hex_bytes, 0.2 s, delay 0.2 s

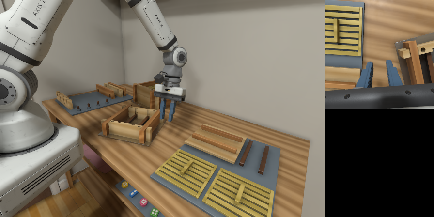R 21 279 569, -11 98 -19, -88 -1 47, 26. Base. Camera 413, 1 39 92, 100 -2 0

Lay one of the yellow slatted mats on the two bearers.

89D5E08D27ED7C88A9C40800800800
